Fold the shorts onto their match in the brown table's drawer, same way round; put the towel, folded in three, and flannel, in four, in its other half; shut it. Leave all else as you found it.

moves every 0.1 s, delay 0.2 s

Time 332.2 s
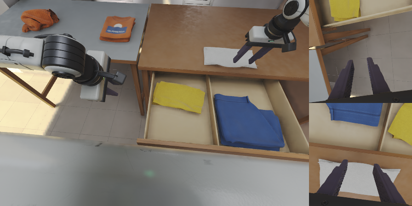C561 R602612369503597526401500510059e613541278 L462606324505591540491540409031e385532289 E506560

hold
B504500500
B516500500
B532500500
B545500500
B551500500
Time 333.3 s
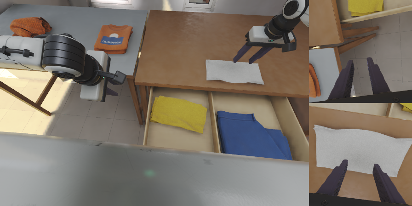C561 R602612369503597525401501511059e613541277 L462606324505592540491540409031e386531288 E506560

hold
hold
hold
hold
hold
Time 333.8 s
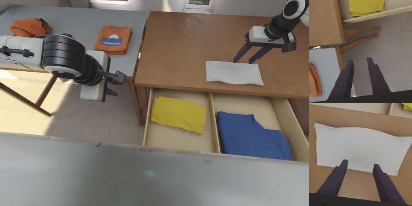C561 R602612369503597526401501511059e613541278 L462606324505591540491540409031e386532289 E506560

R500506501
R500513502499500500497
R499522503498500501500
R499528503498500501500
R500529502498500500500
R500523502
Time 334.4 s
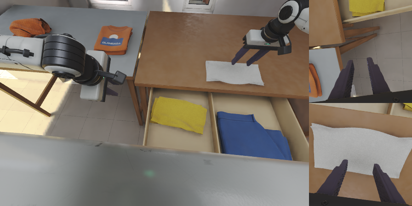C561 R602619370502597524401500511058e610545281 L462606324505591540491540409031e386532289 E506560

R500516501
R500511500500500500500
hold
R500501501
hold
